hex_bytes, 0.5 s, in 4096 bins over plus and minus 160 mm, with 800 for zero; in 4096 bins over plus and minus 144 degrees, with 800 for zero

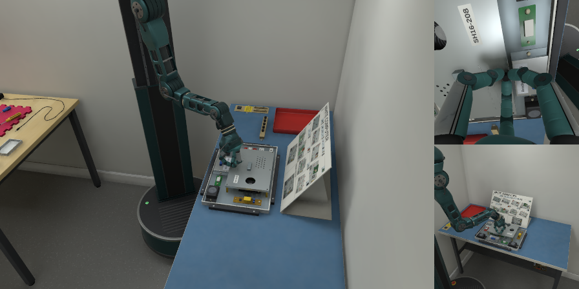R 17 974 1112, 0 100 0, -62 0 79, 8, tips 0 -13 151, 10 6 150, -11 6 150. Base. Camera 1043, -3 62 79, 100 5 0

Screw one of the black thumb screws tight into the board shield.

7FB7F98007FA7FEA87FFF80081F7F47DB7DC7E58387E77E2800800800
